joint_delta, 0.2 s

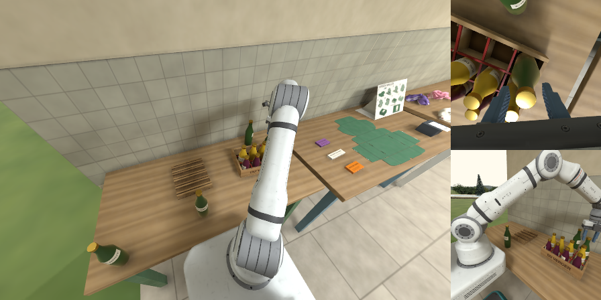R joints 40 46 71 0 63 -61, 565 -425 200, 0 0 -100, 36 -93 0, 46. Torso joints 536. Base. Camera -1 119 770, 65 -27 -71, -39 -92 0

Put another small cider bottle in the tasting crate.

R500498498500505500500
